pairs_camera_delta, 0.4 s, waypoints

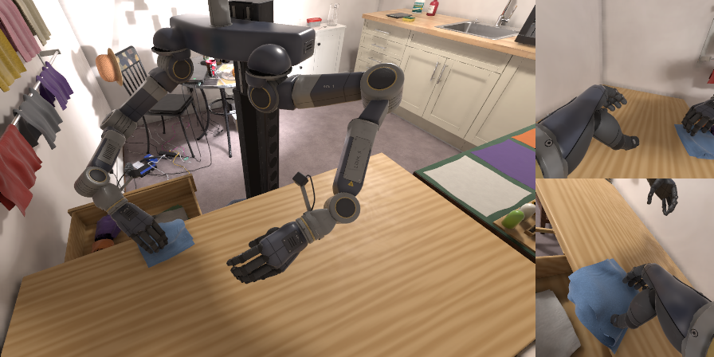R -350 185 773, 16 78 60, 85 20 -49, 68, tips 15 5 124, 21 88 125, 4 89 125, -12 89 121, -27 89 109. L -53 168 559, -76 40 52, 44 -29 85, 69, tips 15 -5 125, 21 -89 125, 4 -89 126, -13 -90 122, -27 -88 110. Base. Camera 1449, -3 -74 -67

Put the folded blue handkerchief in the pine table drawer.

R: position x=+2 y=+7 z=+5 rotation rx=+3.3 ry=-4.3 rz=+4.6 grip=-1 thumb thumb_x=+0 thumb_y=+0 thumb_z=+0 index index_x=+0 index_y=-1 index_z=+0 middle middle_x=+0 middle_y=+0 middle_z=+0 ring ring_x=+0 ring_y=+0 ring_z=+0 little little_x=+0 little_y=+1 little_z=+0 | L: position x=+0 y=+0 z=+0 grip=+1 thumb thumb_x=+0 thumb_y=+0 thumb_z=+0 index index_x=+0 index_y=+0 index_z=+0 middle middle_x=+0 middle_y=+0 middle_z=+0 ring ring_x=+0 ring_y=+0 ring_z=+0 little little_x=-1 little_y=-3 little_z=-1 | base forward=+0 left=+0 turn_left=+0.0
